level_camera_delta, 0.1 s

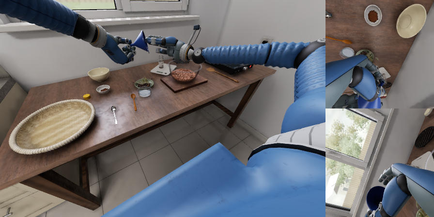R -74 164 799, -99 -15 3, 0 19 98, 129, tips 26 -2 198, 42 153 200, 11 154 200, -18 64 107. L -204 192 791, 42 -5 90, -17 -99 2, 9, tips 27 -57 198, 42 -91 199, 11 -93 200, -18 -69 90. Camera 444, 0 67 74, 100 0 0

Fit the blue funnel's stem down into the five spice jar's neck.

R478506505499499498497t500502500i501500500m500499500r500501500 L500500500500500500491t499484495i499507498m499509496r500500500
